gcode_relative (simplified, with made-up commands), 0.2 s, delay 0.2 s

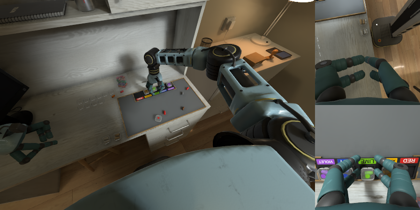R 539 -183 34, -15 0 -99, -1 100 0, 29, tips 19 -23 131, 19 23 131, -19 23 131, -19 -23 131. L 347 296 163, -7 -42 -91, -99 17 -1, 0, tips 1 0 133, 19 -13 105, -19 -13 106, -19 12 106. Base. Head -22 57. Camera 118 -25 559, 50 -20 -84, -37 -93 0

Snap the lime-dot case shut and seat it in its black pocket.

T1 G91 G1 X0.0 Y0.0 Z0.0 A0.0 B0.0 C0.0 S41.0
T1 M100 (middle) 0.0 3.1 1.0
T1 M100 (ring) 0.0 -3.2 1.0
